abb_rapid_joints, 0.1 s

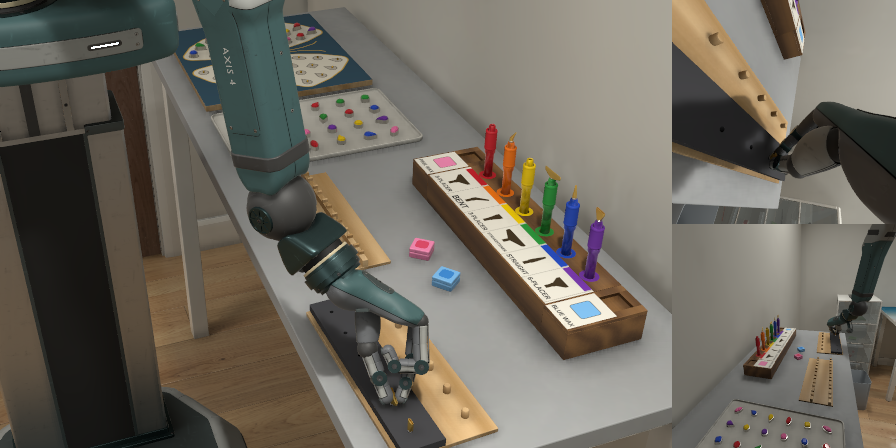R joints -34 68 101 -40 -45, 556 320 33, 52 -16 -84, 37 93 5, 0, tips 15 40 125, 16 55 126, 7 44 74. Torso joints 776. Base. Camera 1246 5 747, -79 28 -55, 34 94 -1
MoveAbsJ [-34.1,68.1,101.1,-39.6,-45.0], vmax, fine, tool0;
g_MoveTo 0.0;
Set_thumb [14.8,39.6,125.0];
Set_index [16.0,55.4,126.1];
Set_middle [6.6,43.5,73.8];
Set_torso [775.7];
Set_base [0.0,0.0,0.0];

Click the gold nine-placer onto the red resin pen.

Set_thumb [15.8,47.0,121.9];
Set_index [17.0,49.3,123.0];
Set_middle [6.6,43.5,72.4];
Set_base [0.1,0.0,0.0];
